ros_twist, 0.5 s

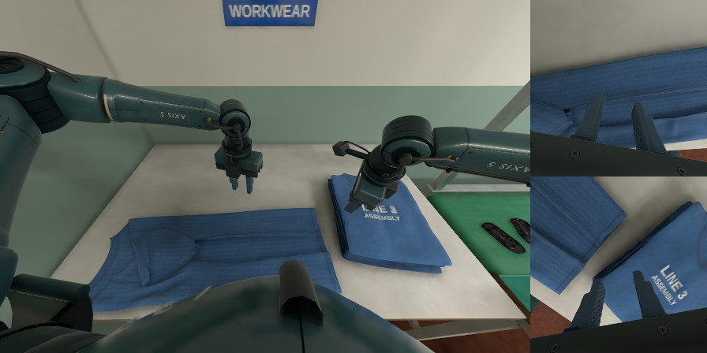R 418 -170 196, 21 1 -98, 90 -38 19, 37. L 444 124 177, 0 0 -100, -18 -98 0, 35. Base. Head 8 44. Camera 111 11 552, 71 10 -69, 14 -99 0

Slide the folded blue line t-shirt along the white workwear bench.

right_twist: {linear: {x: -0.060, y: -0.003, z: -0.064}, angular: {x: 0.08, y: 0.12, z: -0.55}}
right_gripper: {position: 0.037}
left_twist: {linear: {x: 0.039, y: -0.142, z: -0.058}, angular: {x: 0.01, y: 0.00, z: 0.29}}
left_gripper: {position: 0.037}
cmd_vel: {linear: {x: 0.000, y: 0.000}, angular: {z: 0.000}}
head: {pan: 0.00, tilt: 0.00}
